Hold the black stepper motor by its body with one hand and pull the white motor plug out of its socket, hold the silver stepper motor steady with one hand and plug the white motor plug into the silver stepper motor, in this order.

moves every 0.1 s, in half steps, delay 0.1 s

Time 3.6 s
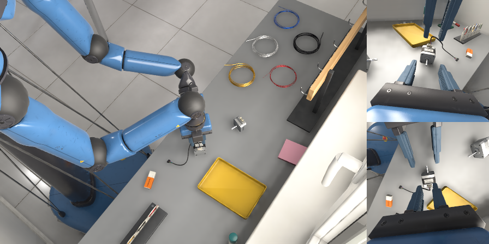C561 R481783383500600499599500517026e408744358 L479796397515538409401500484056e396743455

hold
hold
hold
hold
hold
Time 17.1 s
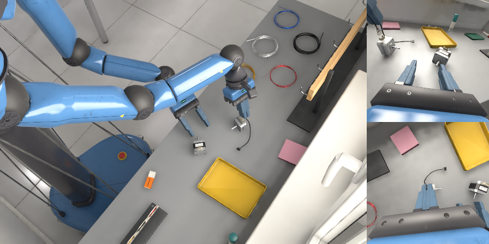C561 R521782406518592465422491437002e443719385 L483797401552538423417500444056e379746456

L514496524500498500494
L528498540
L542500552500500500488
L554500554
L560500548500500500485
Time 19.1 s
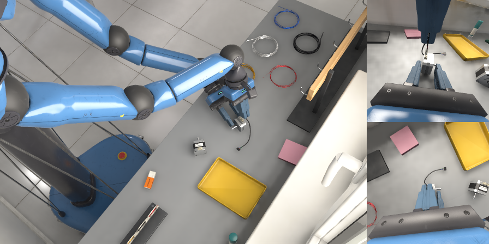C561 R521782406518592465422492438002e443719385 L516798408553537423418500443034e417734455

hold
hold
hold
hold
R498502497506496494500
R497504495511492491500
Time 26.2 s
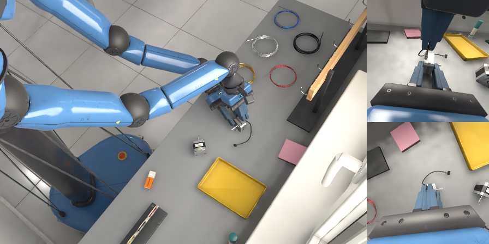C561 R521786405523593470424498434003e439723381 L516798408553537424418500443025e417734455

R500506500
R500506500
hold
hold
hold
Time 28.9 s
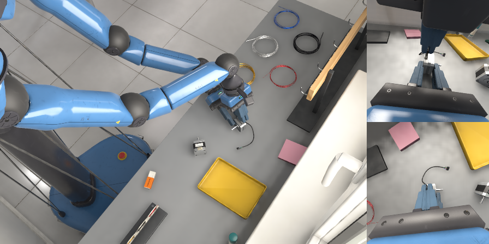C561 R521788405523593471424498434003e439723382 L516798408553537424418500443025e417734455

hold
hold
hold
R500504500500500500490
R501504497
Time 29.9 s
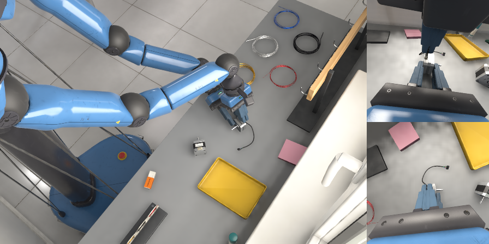C561 R521788405523593471425498434002e439723382 L516798408553537424418500443025e417734455

R501512497
R502514496
hold
R501516497
R501518497
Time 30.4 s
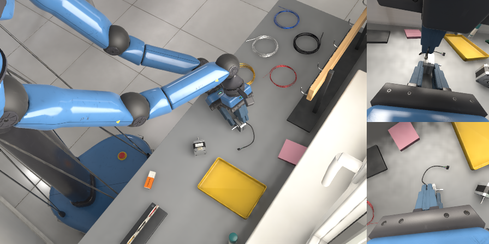C561 R521788405523593471424498434002e440723382 L516798408553537424418500443025e417734455

hold
hold
hold
R499510498
R499502498
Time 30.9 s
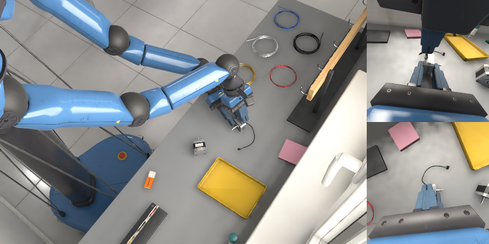C561 R521788405523593471424498435002e440723382 L516798408553537424418500443025e417734455

R500500500505502504500
R500498500511504507500
R500498500519506512500
R500498500522508515500
R500498500525508515500
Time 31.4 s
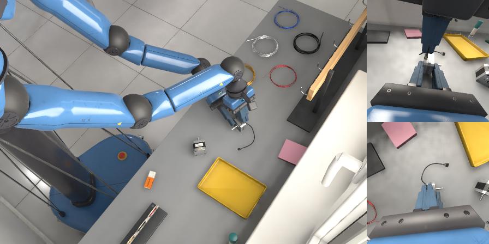C561 R521788405515597479422499437002e441723380 L516798408553537424418500443025e416734455

R498500501525508515500
R498500501523508516500
R498498501520508514500
R498498501511504507500
hold
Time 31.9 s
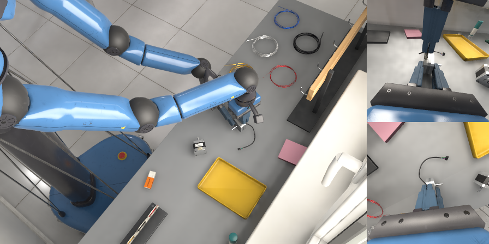C561 R521788405501600499418500443002e446720375 L516798408553537423418500443025e417734455

hold
R500498500
R502498499
hold
R502500499
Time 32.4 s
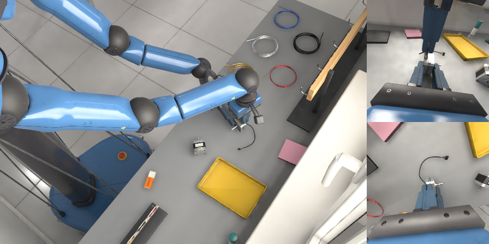C561 R521788405501600500418500443002e447720375 L516798408553537424418500443025e417734455

R502502499
hold
R499504498
R499506498
R500508500
R500510500
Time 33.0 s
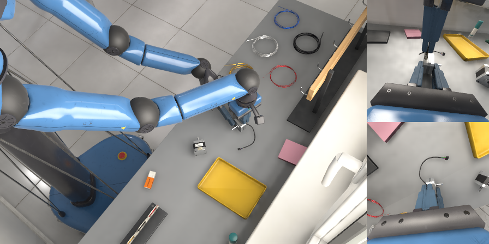C561 R521788405501600500418500443002e447719375 L516798408553537424418500443025e417734455

R498510501
R498512501
R500514500
R500514500
R500516500
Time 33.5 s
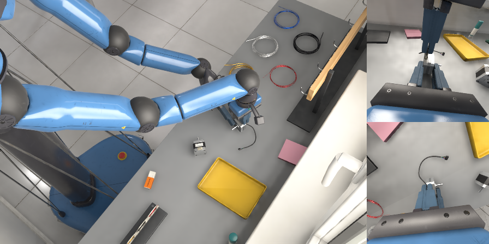C561 R521789405500600500418500443002e448719375 L516798408553537424418500443025e417734455

R498516501 L500498500
hold
hold
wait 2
R496514500
R496516500
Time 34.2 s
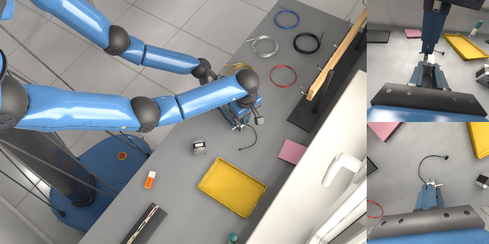C561 R521789405501600500418500443002e448719375 L516798408553537424418500443025e417734455

R496518500
R496518500
R496518500
hold
hold
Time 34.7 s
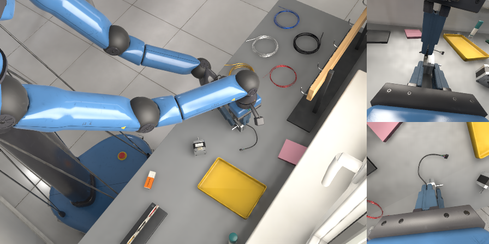C561 R521790405501600500418501443002e448719375 L516798408553537424418500443025e417734455

hold
R496514500
R496508500
R497502499
R498498501501500502500
R498494501
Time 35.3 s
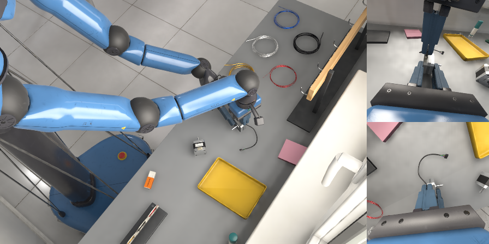C561 R521790405501600500418500443002e447720375 L516798408553537424418500443025e417734455

R498492501
R498492501
R498492501
L500502500501500502500
hold
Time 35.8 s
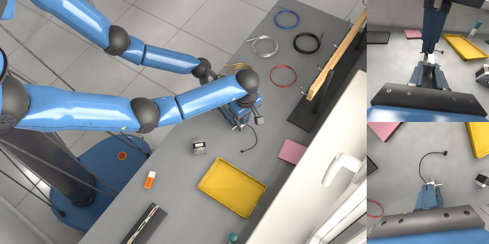C561 R521788405500600500418500443002e447720375 L516797408553537423418500443025e416734455

hold
hold
R498500501 L499500498
R498502501500500500519
hold
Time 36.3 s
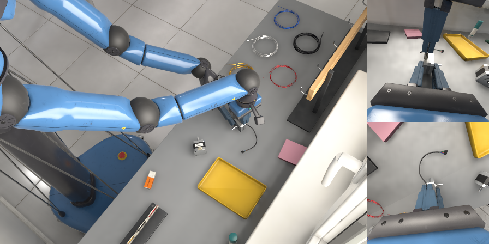C561 R521789405500600500418500443002e447720375 L516798408553537424418500443025e416734455

hold
hold
hold
hold
hold
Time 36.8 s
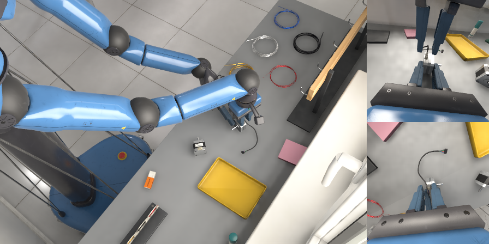C561 R521789405500600500418500443021e447719375 L516798408552538424418500443025e417734455

hold
hold
hold
R500494500 L500498500500500500514
R500486500
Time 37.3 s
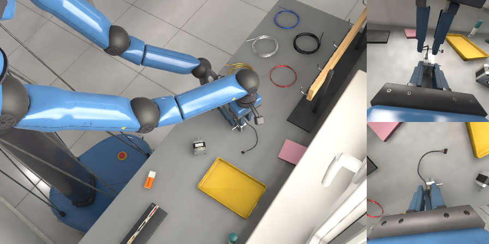C561 R521789405500600500418500443021e447720375 L516798408552538424418500443025e417734455

R500478500
R500470500
R497462499
R500458500501500497500 L497500502
R501458502505500488500 L489492513
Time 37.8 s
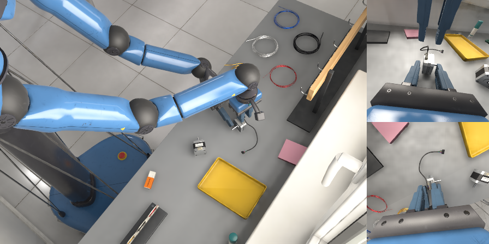C561 R521781405501600500418501443021e446720374 L516798408552538424418500443039e417734455

R498456501509500476500 L481484527
R488454495513500467500 L474474538
R482448492516500460500 L469466543
R473444490518500455500 L468460544
R467444487520500451500 L468454544
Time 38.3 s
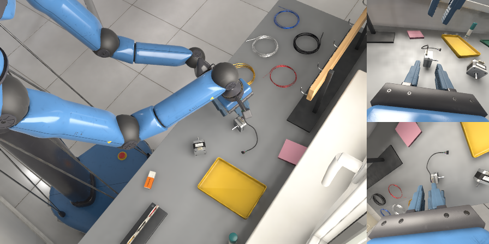C561 R518768404529595512422530445021e433732369 L510791417552538424418500443039e406740458

R467452487520500454500 L474454538
R471462487516500463500 L480462530
R482476492510500478500 L488476519
R494490497504500491500
hold
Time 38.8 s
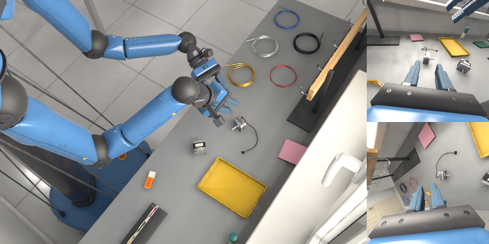C561 R511757401557579524437560451021e410743360 L504782426552538424418500443039e396743460

hold
hold
hold
hold
hold
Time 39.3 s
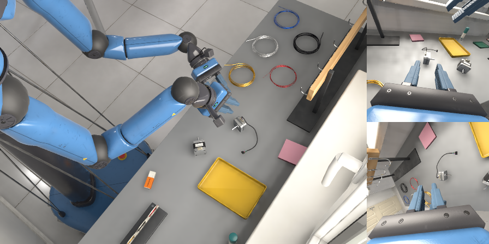C561 R511757401557579523437560451021e410743359 L504782425552538424418500443039e396743460

R498498501
hold
hold
hold
hold
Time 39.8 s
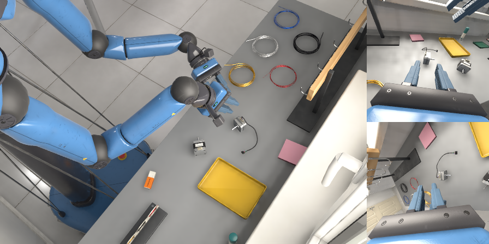C561 R511757401557579523437560451021e410743359 L504782425552538424418500443039e396743460

hold
hold
hold
hold
hold
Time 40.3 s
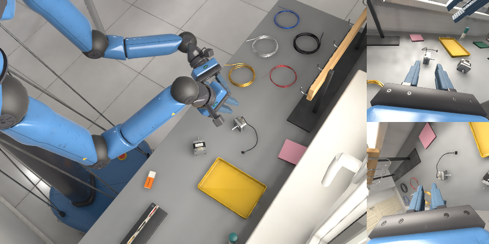C561 R511757401557579523437560451021e410743359 L504782425552538424418500443039e396743460

done
